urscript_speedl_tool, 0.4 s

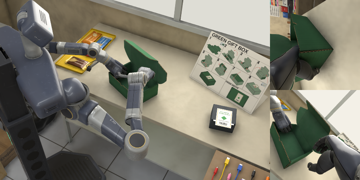R 56 1065 1120, 9 96 25, 26 -27 93, 47, tips 15 16 124, 21 78 125, 4 78 125, -13 78 121, -28 80 109. L -60 1243 1368, 44 79 42, -62 -7 78, 5, tips 12 -33 124, 21 -53 124, 4 -53 126, -12 -52 121, -27 -53 109. Base. Camera 1263, 1 71 71, 100 -2 0

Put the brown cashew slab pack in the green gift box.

speedl(in_tool([0.000, 0.001, 0.000, 0.00, 0.00, 0.00]), a=5) # right
rq_move(132) # right
set_thumb([0.000, 0.000, 0.000]) # right
set_index([0.000, 0.000, 0.000]) # right
set_middle([0.000, 0.000, 0.000]) # right
set_ring([0.000, 0.000, 0.000]) # right
set_little([0.000, 0.000, 0.000]) # right
speedl(in_tool([-0.019, 0.003, -0.025, 0.11, 0.03, -0.04]), a=5) # left
rq_move(200) # left
set_thumb([0.001, 0.021, 0.001]) # left
set_index([0.000, -0.029, 0.003]) # left
set_middle([0.000, -0.037, 0.001]) # left
set_ring([0.000, -0.028, 0.001]) # left
set_little([0.000, -0.027, 0.000]) # left
set_base([0.000, 0.000, 0.000])
